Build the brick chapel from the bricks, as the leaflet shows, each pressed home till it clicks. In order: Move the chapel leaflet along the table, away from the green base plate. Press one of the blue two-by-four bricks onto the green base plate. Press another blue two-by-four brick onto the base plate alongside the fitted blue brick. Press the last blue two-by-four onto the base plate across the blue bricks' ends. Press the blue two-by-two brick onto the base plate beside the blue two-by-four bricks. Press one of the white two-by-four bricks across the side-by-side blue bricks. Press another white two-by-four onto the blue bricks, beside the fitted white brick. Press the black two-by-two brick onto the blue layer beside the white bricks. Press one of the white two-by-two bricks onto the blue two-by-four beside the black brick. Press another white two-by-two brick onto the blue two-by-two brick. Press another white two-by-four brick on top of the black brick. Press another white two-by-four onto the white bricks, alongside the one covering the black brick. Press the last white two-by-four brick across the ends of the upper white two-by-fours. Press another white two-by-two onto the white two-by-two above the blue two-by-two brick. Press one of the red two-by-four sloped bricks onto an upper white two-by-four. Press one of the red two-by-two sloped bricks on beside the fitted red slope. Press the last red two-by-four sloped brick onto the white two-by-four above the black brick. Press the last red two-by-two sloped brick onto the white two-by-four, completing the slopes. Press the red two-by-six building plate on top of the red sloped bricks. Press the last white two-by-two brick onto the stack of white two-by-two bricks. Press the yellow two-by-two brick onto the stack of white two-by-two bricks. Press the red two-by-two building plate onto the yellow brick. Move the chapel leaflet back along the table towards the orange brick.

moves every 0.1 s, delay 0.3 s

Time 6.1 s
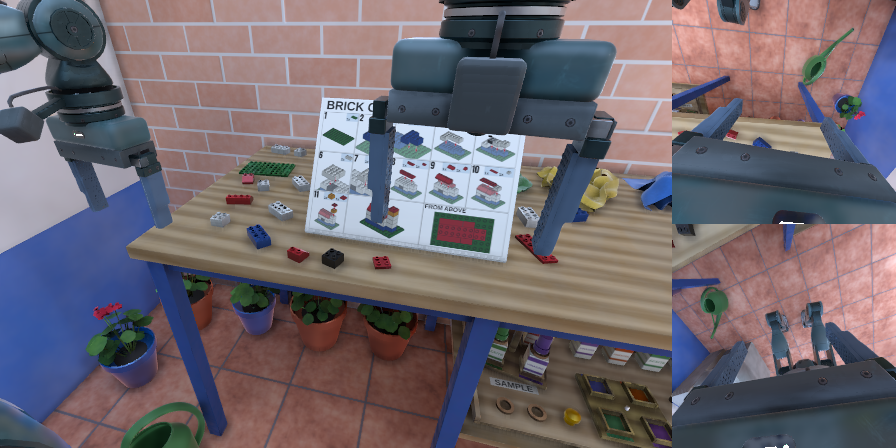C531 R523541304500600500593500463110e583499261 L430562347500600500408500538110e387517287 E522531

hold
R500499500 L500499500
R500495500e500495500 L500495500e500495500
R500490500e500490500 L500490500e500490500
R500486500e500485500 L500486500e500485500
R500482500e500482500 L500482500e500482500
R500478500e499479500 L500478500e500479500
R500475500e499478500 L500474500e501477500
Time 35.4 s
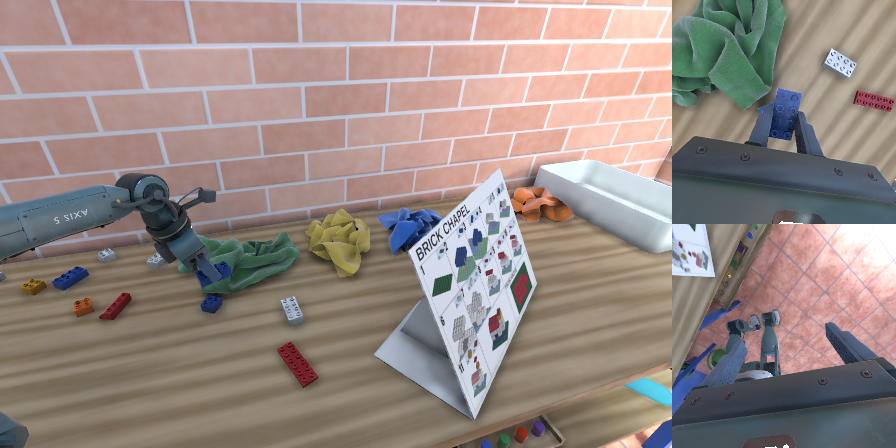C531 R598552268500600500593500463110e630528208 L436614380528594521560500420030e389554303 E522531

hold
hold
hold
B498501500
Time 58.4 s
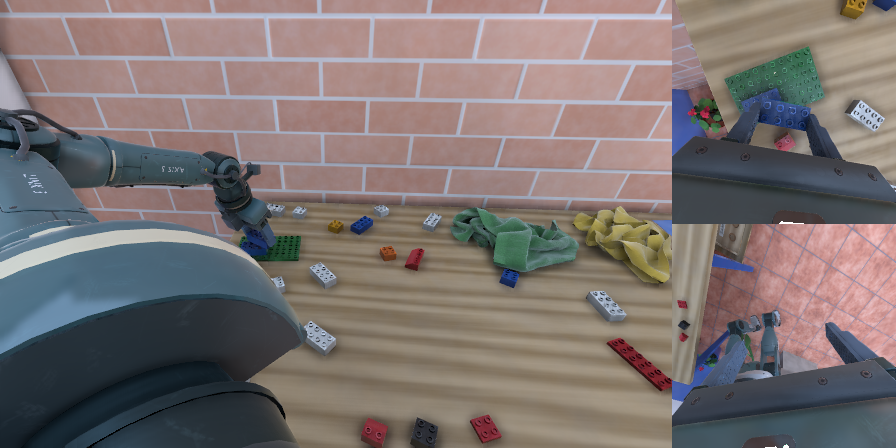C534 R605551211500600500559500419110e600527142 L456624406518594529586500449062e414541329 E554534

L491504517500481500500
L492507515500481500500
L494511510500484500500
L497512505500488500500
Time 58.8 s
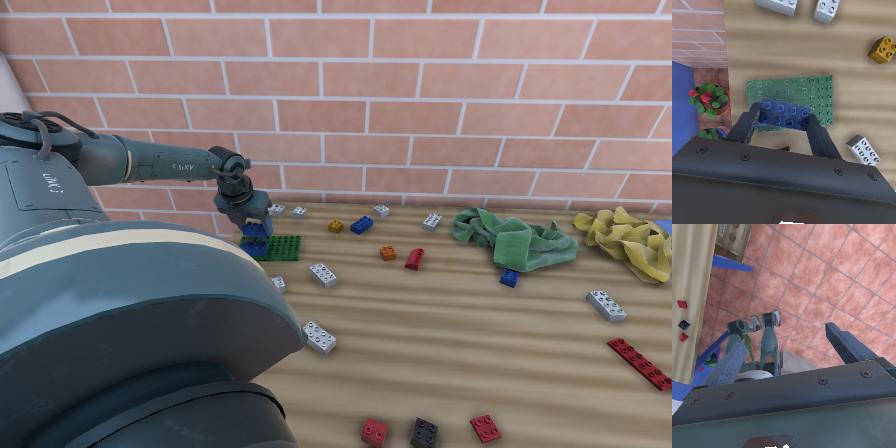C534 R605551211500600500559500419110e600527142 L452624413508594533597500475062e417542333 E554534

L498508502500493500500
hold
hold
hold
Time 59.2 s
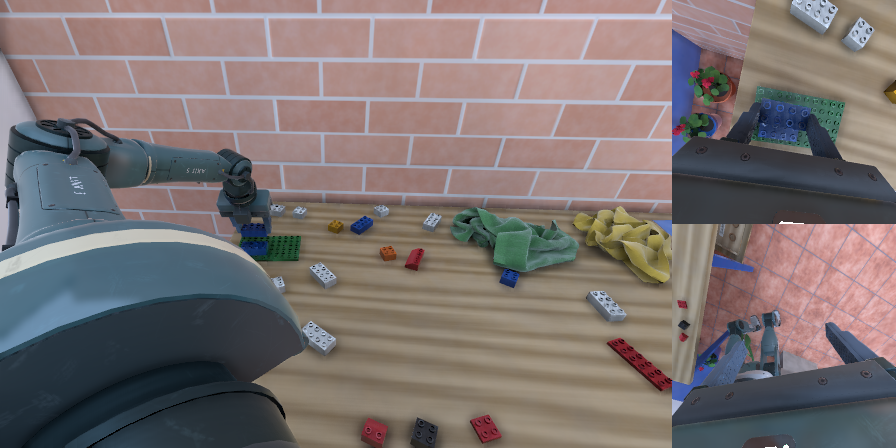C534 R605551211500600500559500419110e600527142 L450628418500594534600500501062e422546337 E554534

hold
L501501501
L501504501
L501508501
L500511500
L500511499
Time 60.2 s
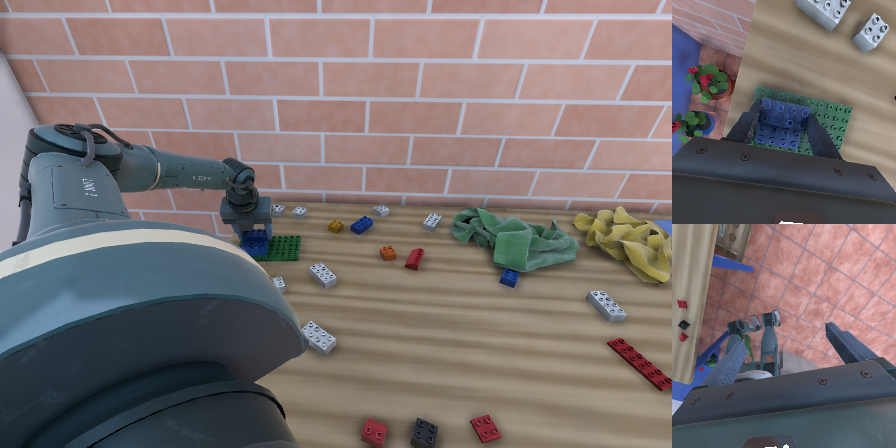C534 R605551211500600500559500419110e600527142 L450633418500594534600500501062e423547338 E554534

L500504500
L500506501499500499500
L500510501
L500514501
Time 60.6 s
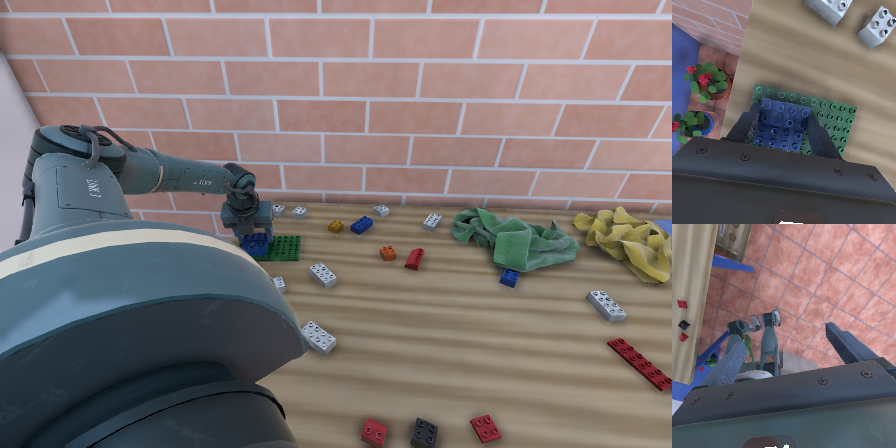C534 R605551211500600500559500419110e600527142 L450635418500594534600500501062e424548339 E554534

L500517501498501501500
L500516501
hold
L500509499
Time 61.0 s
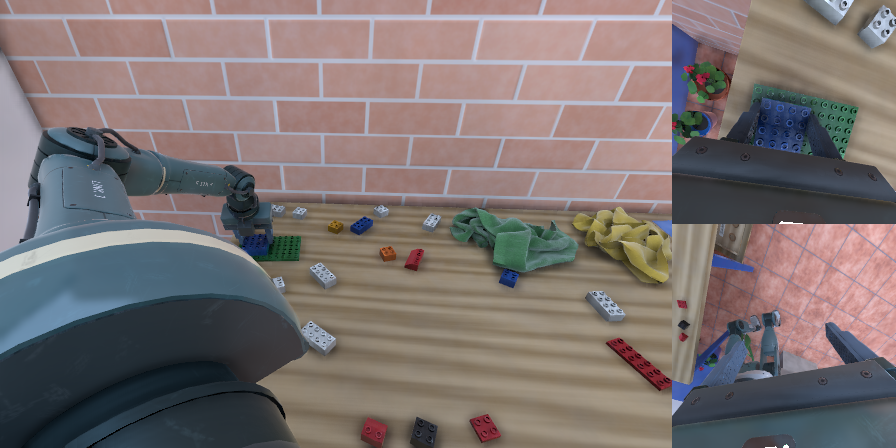C534 R605552211500600500559500419110e600527143 L450636419501594534600499502062e425548340 E554534

L500503499500500500500
L500501498
hold
hold
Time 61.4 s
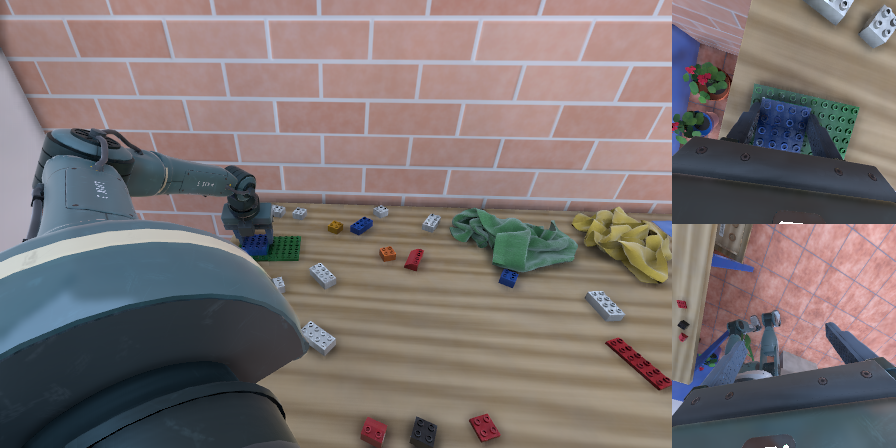C534 R605552211500600500559500419110e600527143 L450636419500594534600500501062e425549340 E554534

L500501500
L500501500500500500510
L500501500500500500509
hold
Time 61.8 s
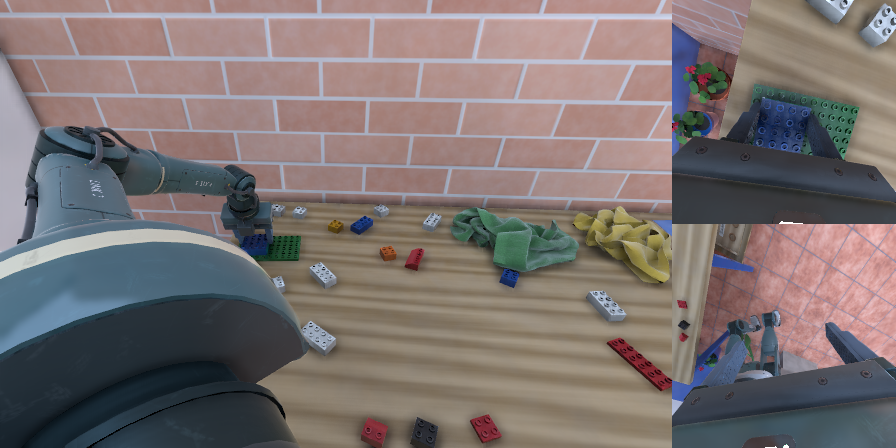C534 R605551211500600500559500419110e600527143 L450636418500594534600500501062e424548339 E554534

hold
L500498500
L500487500
L500474500
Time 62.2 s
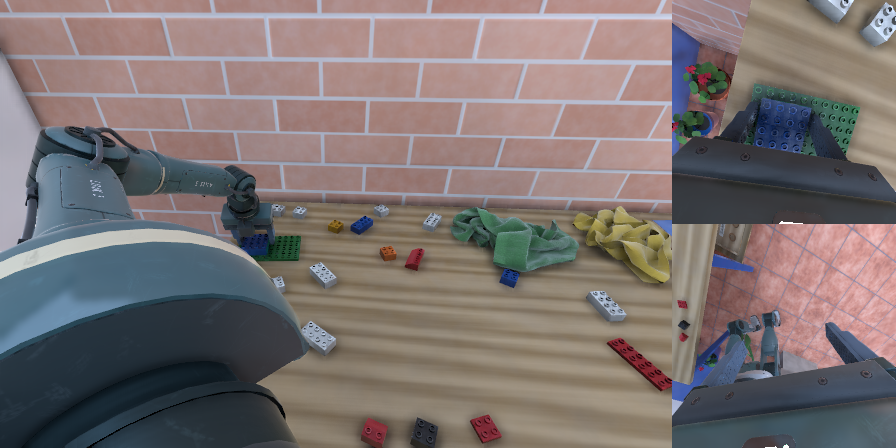C534 R605551211500600500559500419110e600527142 L450636418500594534600500501071e424548339 E554534

L500462500
L501456500499501499500e488493490
L500456500e490495491
L500460500e492496492
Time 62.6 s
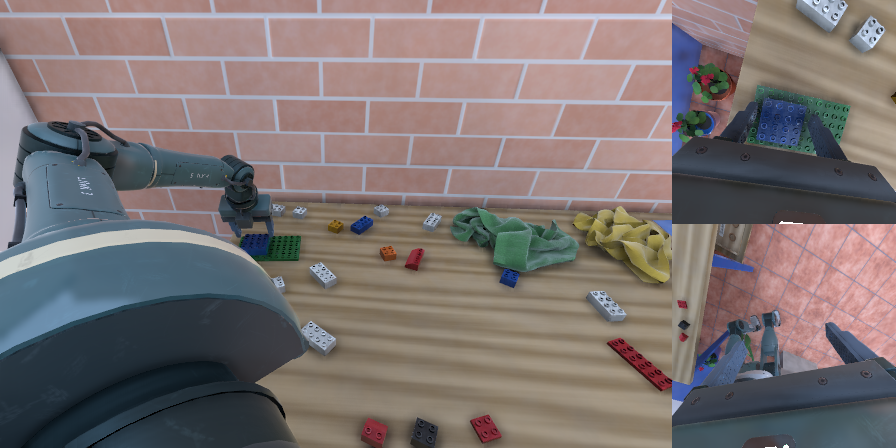C534 R605551211500600500559500419110e600527142 L450629418500594534600500501071e422546338 E554534

L500469500
L501480500
L500490500
hold
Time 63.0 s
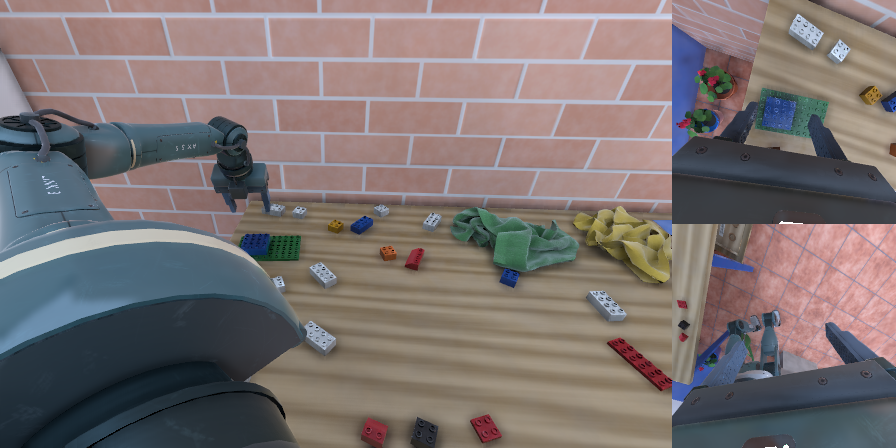C534 R605551211500600500559500419110e600527143 L450608418501594533600499501071e418543333 E554534

hold
hold
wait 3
L501501500
hold
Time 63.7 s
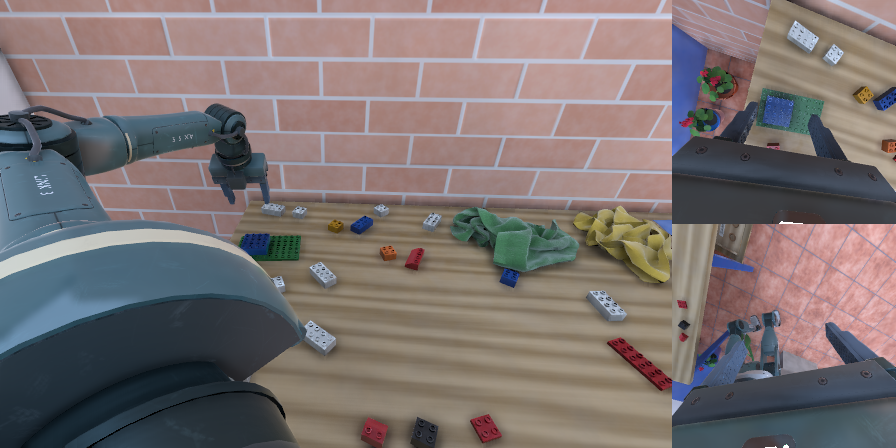C534 R605551211500600500559500419110e600527143 L450606418501594533600499501071e417542333 E554534

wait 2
B500500495
B498499481
B496498463
L500499500 B495498450
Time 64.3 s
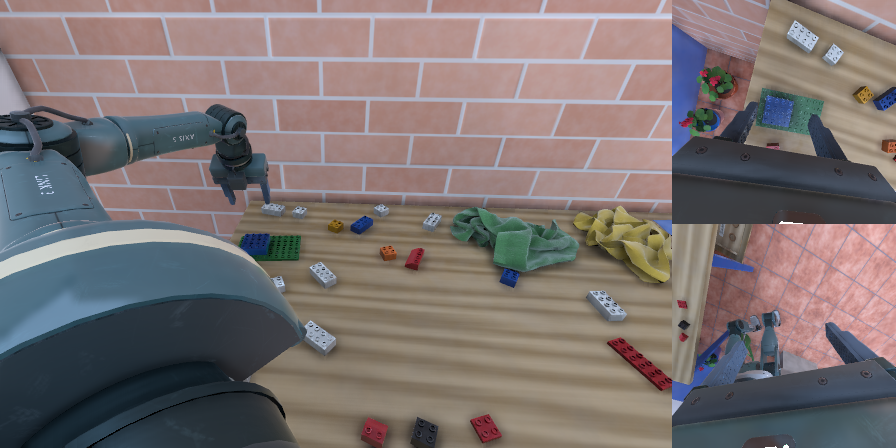C534 R605551211500600500559500419110e600527143 L450606418501594533600499501071e417542333 E554534

B495498447
B496499454
B497499469
B499500486
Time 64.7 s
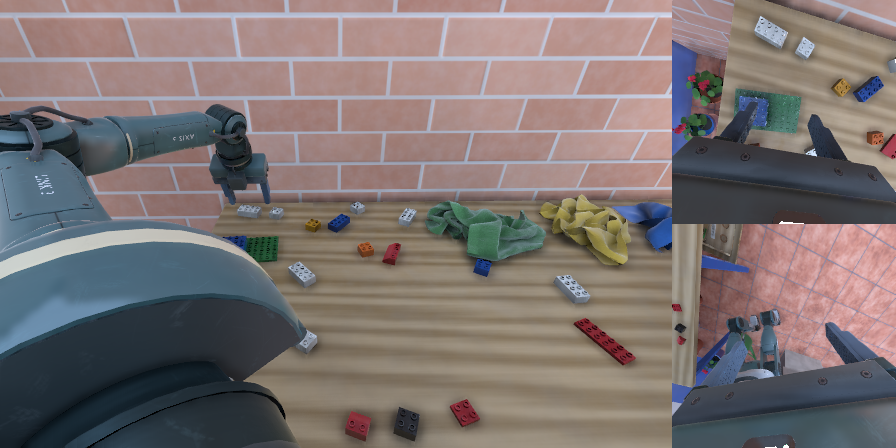C534 R605551211500600500559500419110e600527143 L450606418501594533600499501071e418543333 E554534

B503502485
B507505470
B510507454
B512508447
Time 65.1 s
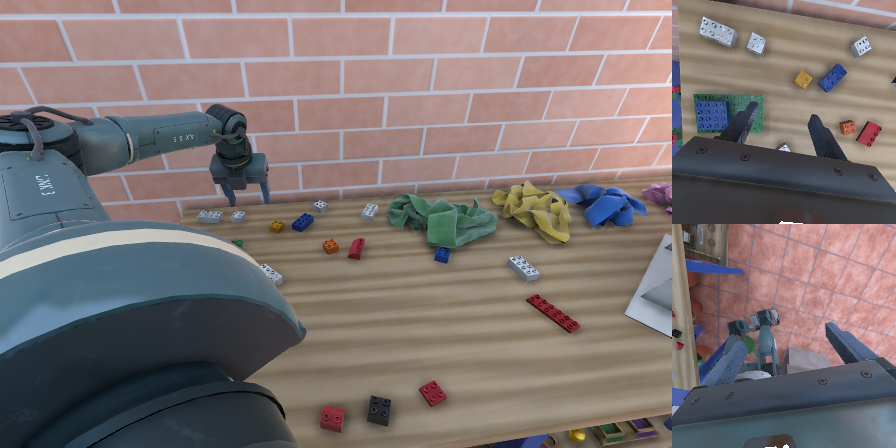C534 R605551211500600500559500419110e600527143 L450606418500594533600499501071e418543333 E554534

B511507450
B508505464
B503503484
hold
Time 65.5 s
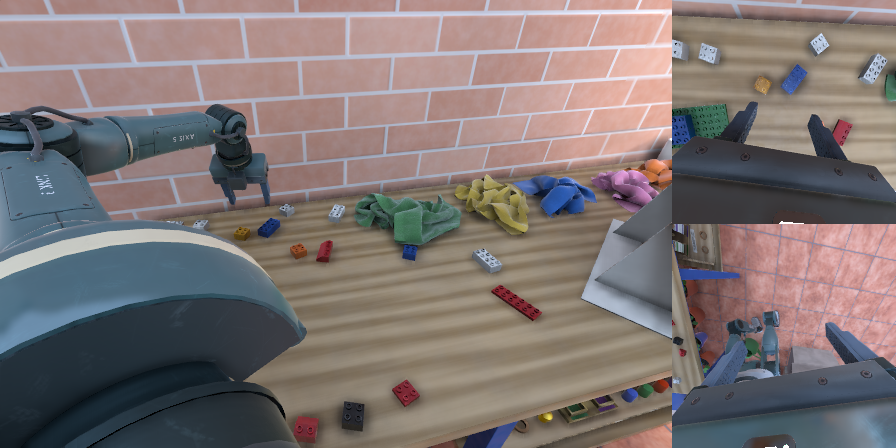C534 R605551211500600500559500419110e600527143 L450606418501594533600499500071e418543333 E554534

hold
hold
hold
hold
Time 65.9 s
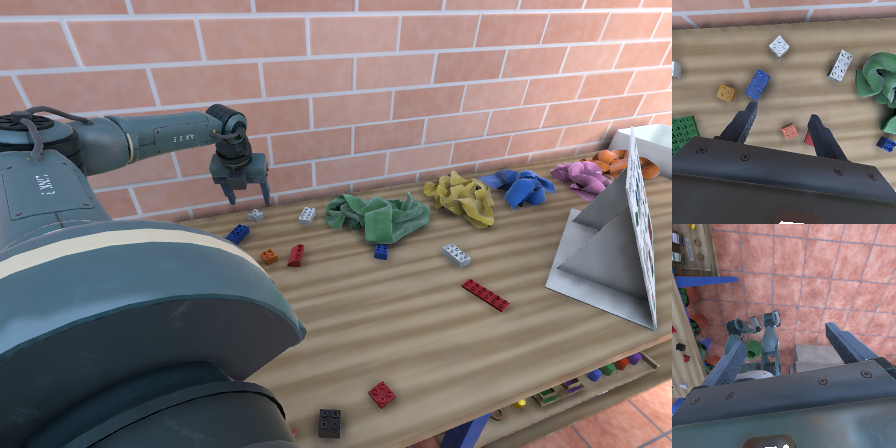C534 R605551211500600500559500419110e600527142 L450606418500594533600499501071e418543333 E554534

hold
R500502500 L500502500
R500507500e500507500 L500507500e500507500
R500515500e500516500 L500515500e500516500
R500522500e500522500 L500522500e500522500
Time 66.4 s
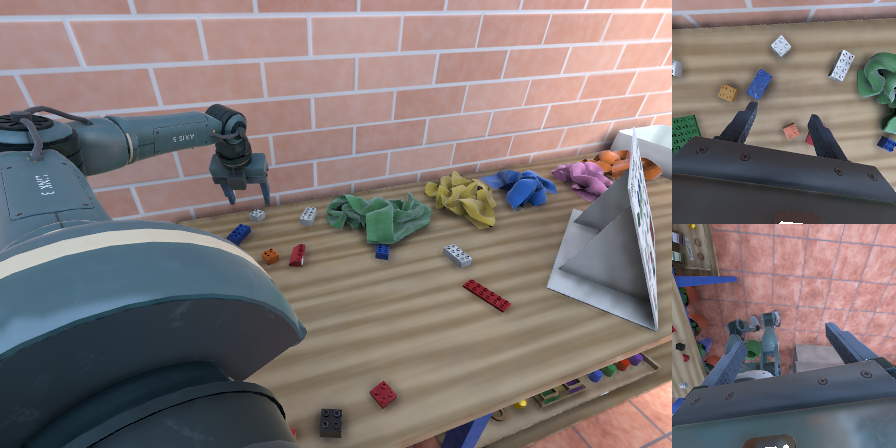C534 R605551211500600500559500419110e600527142 L450606418501594533600499501071e418543333 E554534

R500526500e500524499 L500526500e501522501
R500526500e500524499 L500526500e501522501
R500523500e500522500 L500523500e500522500
R500521500e500521500 L500521500e500521500
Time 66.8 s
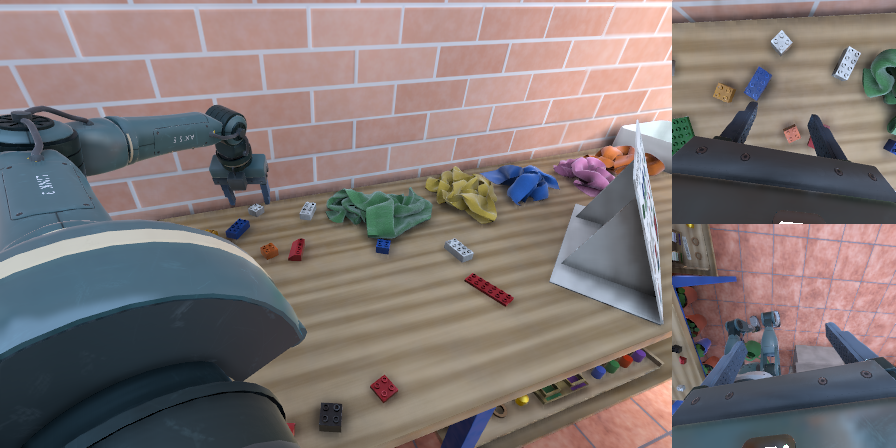C534 R605552211500600500559500419110e600529142 L450607418501594533600499501071e418544333 E554534

R500520500e500520500 L500520500e500521500
R500517500e500519501 L500517500e500520500
R500511500e500515502 L500511500e499518499
hold
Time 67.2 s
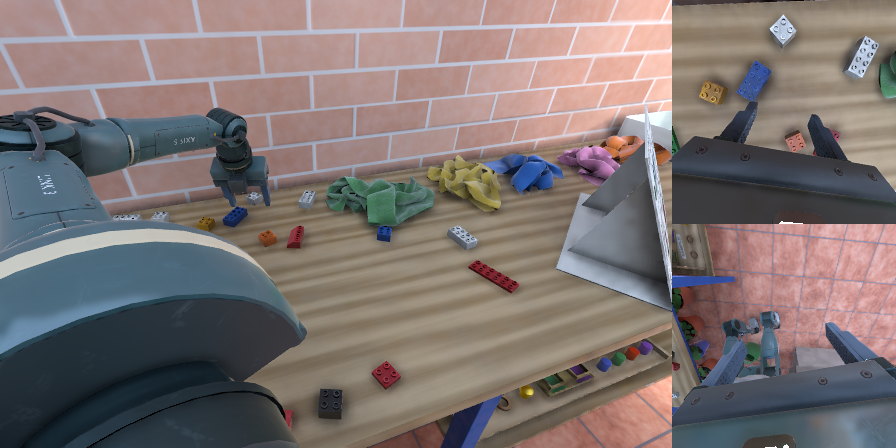C534 R605553211500600500559500419110e600529142 L450608418501594533600499501071e418544333 E554534

L500500500
hold
hold
hold
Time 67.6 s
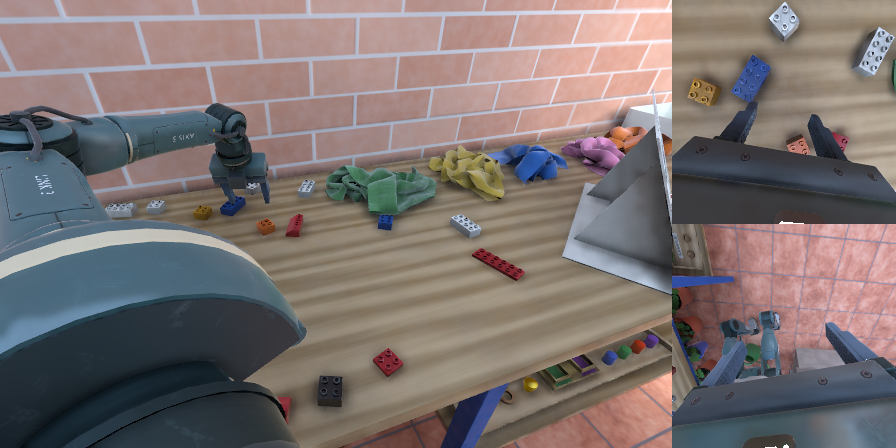C534 R605550211500600500559500419110e600526143 L450605418501594533600499501071e417542333 E554534

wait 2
Le499507501
hold
L500501500e498509500
Le498509499
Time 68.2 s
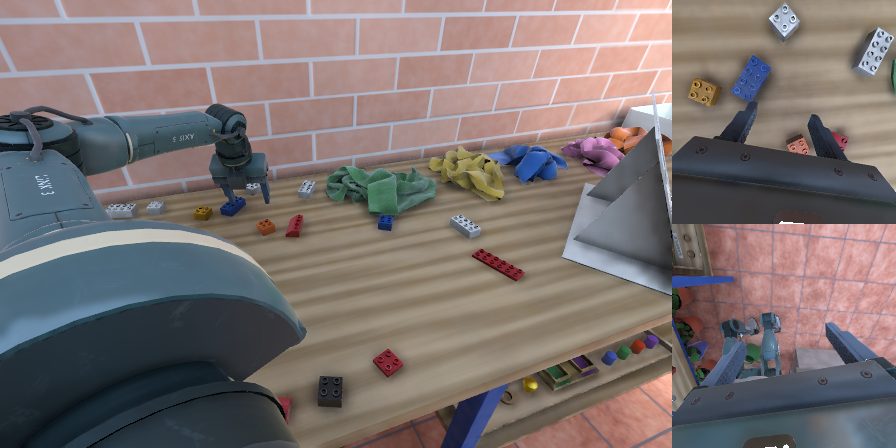C534 R605551211500600500559500419110e600527143 L450606418500594533600499501071e417544333 E554534

hold
hold
hold
L497499502500492500508
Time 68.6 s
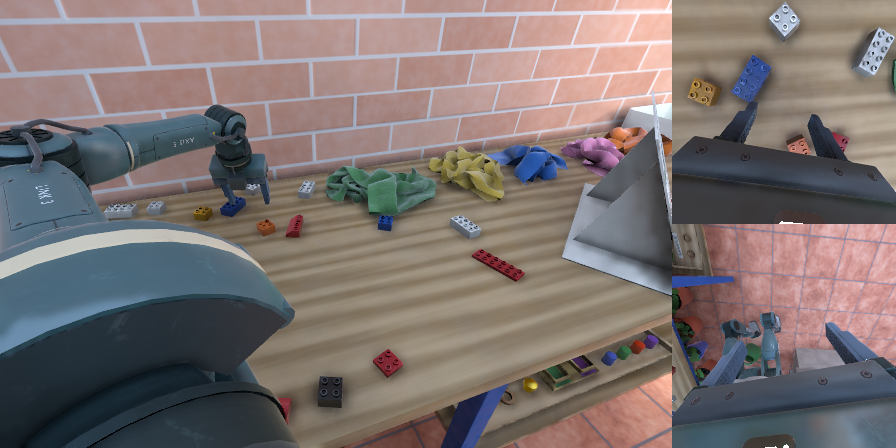C534 R605551211500600500559500419110e600527142 L450606418501594534600499501071e417547333 E554534

L493499505500484500500
L492499506500482500500
L492499505500482500500
L491498505500481500500
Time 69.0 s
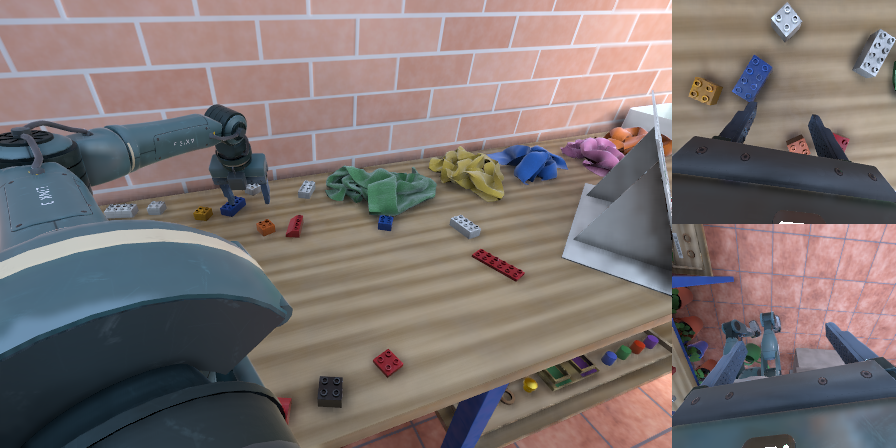C534 R605551211500600500559500419110e600527143 L450606419499594533600499505077e417547333 E554534

L492499505500481500500
L492499505500482501500
L492499505500482501500
L492499505500482500500
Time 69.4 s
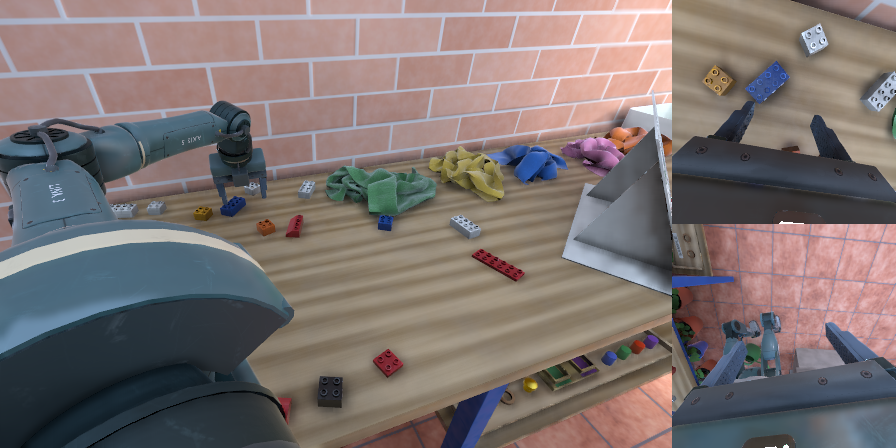C534 R605551211500600500559500419110e600527143 L446605421489594531593499536079e421547336 E554534

L492499505500482500500
L492499505500481500500
L492499505500481501500
L492500504500482501500
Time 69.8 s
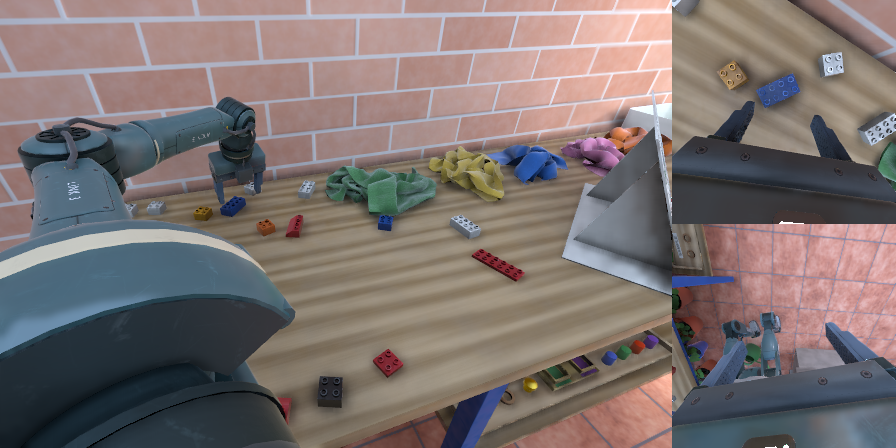C534 R605551211500600500559500419110e600527142 L442605423481594528582499558079e424548339 E554534

L493501504500482500500
L493502504500482500500
L494503504500482500500
L495506503500484501500
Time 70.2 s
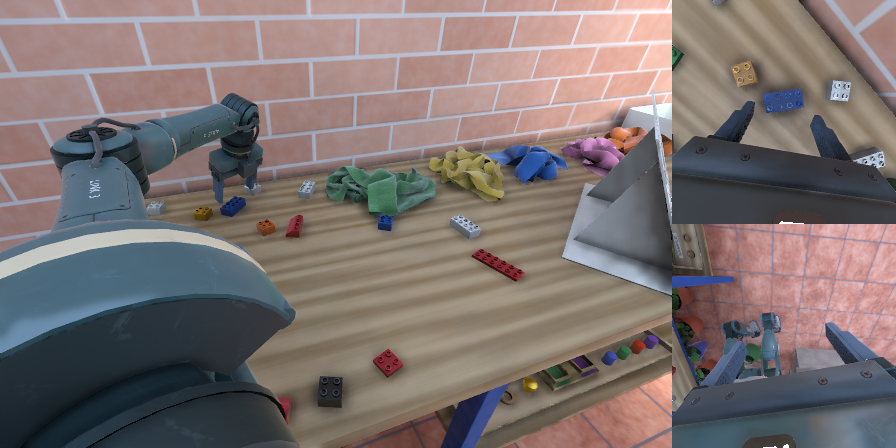C534 R605551211500600500559500419110e600527142 L439604426473594521562500578079e430549343 E554534

L497508501500487501500
L499505500500492500500
hold
L500500500
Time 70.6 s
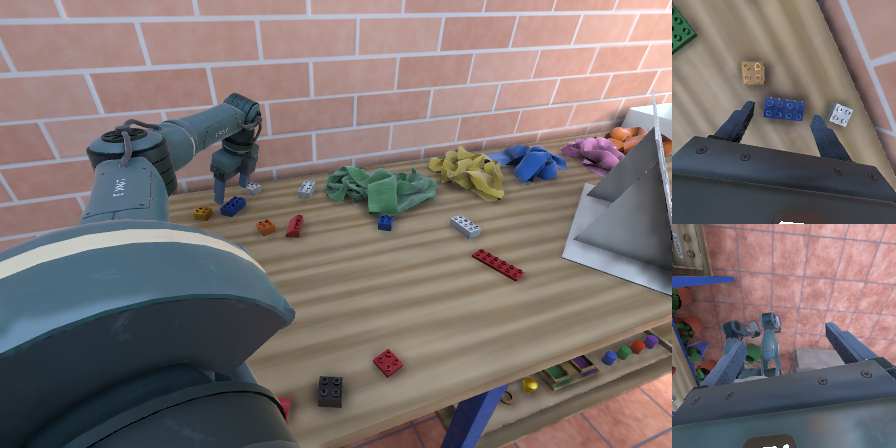C534 R605551211500600500559500419110e600527142 L436606427468594513537500593079e438551347 E554534

hold
hold
hold
hold
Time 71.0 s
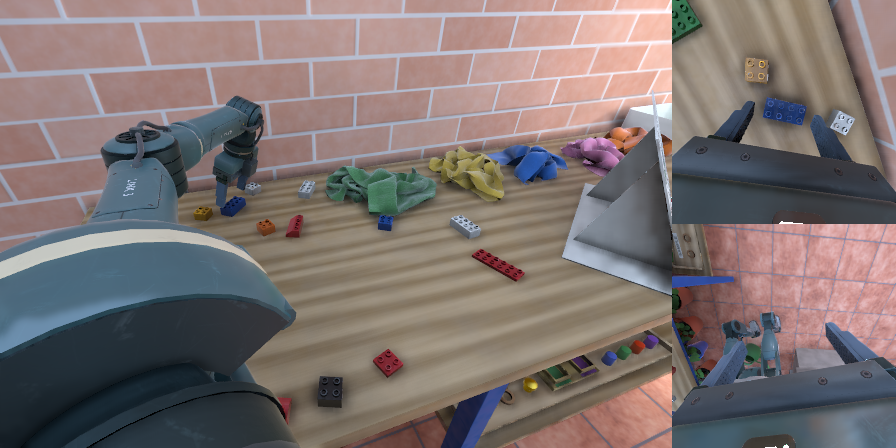C534 R605551211500600500559500419110e600527142 L436607427468594511533500594079e439551348 E554534

L499499500
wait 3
L501509501500501500500
L501517503
L501518502
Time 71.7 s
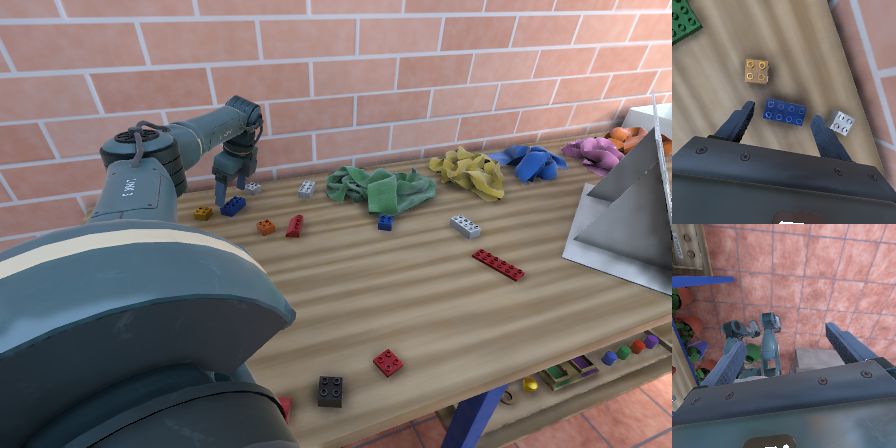C534 R605551211500600500559500419110e600527142 L436607427468594511533500594079e439551347 E554534

L500514501
L499508500
hold
hold
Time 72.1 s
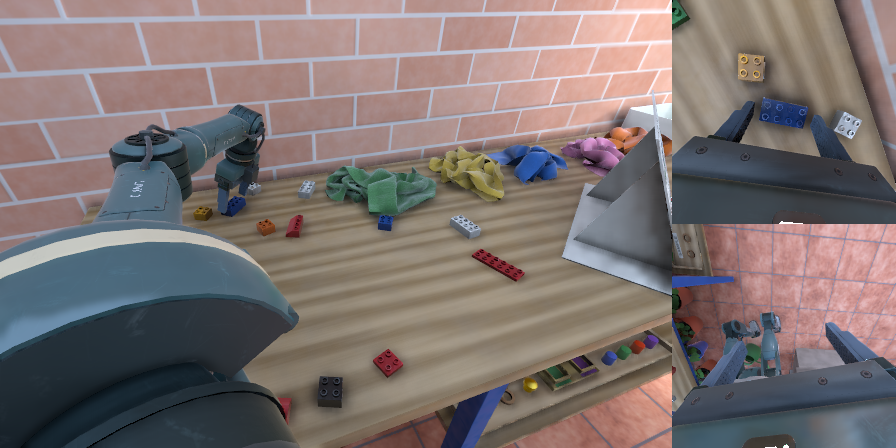C534 R605551211500600500559500419110e600527142 L436613428468594511534500594079e440553348 E554534

L500500500500500501460
L500500500500500501460
L500500500500500500460
L500500500500500499460
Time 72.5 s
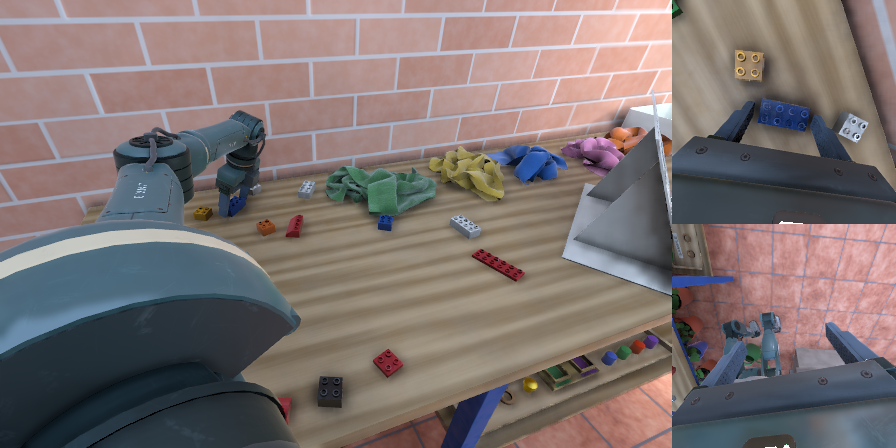C534 R605551211500600500559500419110e600527143 L436615428468594511534500594079e441554348 E554534

L500500500500500500490
L500500500500500500490
L500500500500500500490
hold
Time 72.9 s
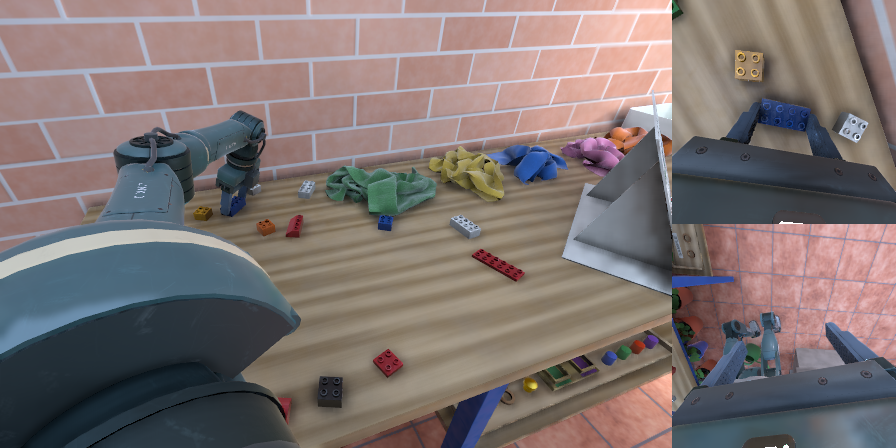C534 R605551211500600500559500419110e600527143 L436615428468594511534500594062e441554348 E554534

hold
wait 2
L495487495500496500500
L489476488500492500500
L478476477500487500500
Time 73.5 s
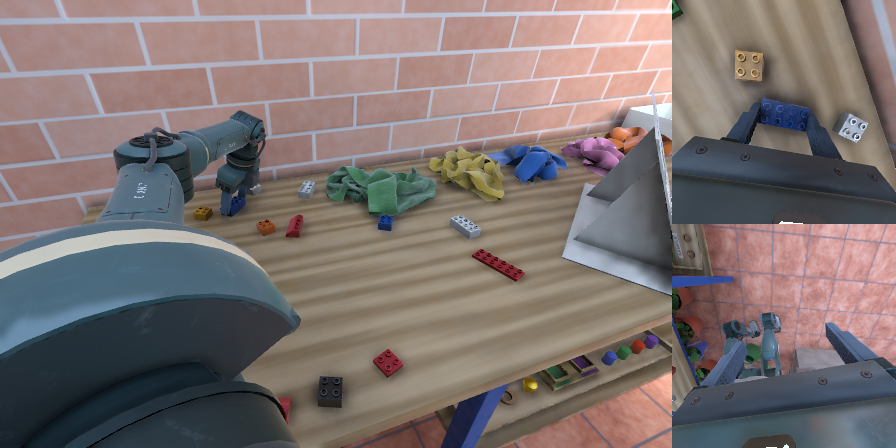C534 R605551211500600500559500419110e600527142 L436615428468594511534500594062e441554348 E554534

L469483468500484500500
L464489463500483500500
L463492462499483500500
L463493462499483499500
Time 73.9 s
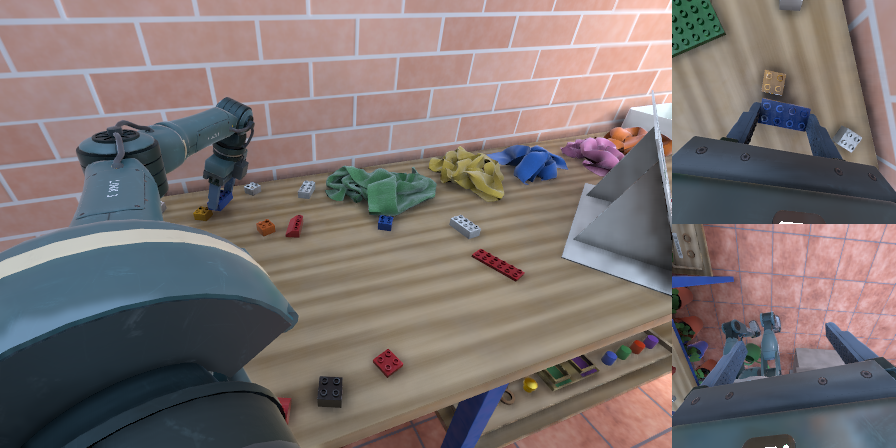C534 R605551211500600500559500419110e600527142 L427606419466594506517500599062e429549342 E554534

L463494462500483499500e471490474
L463494462500483500500e473493471
L464494463499483500500e478494474
L465497465499484500500e481495475
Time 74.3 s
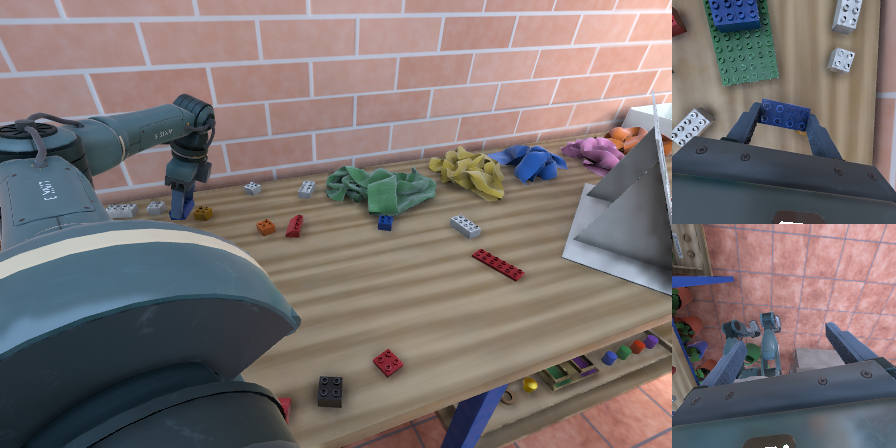C534 R605551211500600500559500419110e600527142 L410603402466594497491500600062e415544330 E554534

L469502469500485500500
L480509479500489500500
L490513490499493500500
L497509497
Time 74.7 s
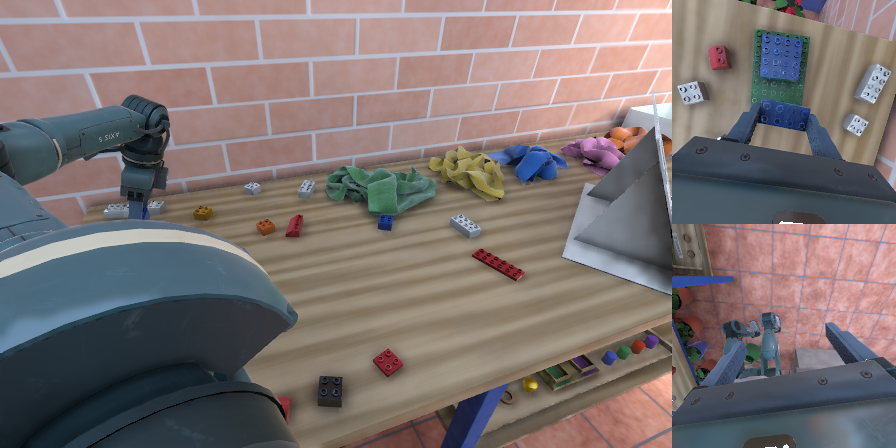C534 R605551211500600500559500419110e600527143 L397601389467594489469500595062e407542321 E554534

hold
hold
hold
L498502501501500500500
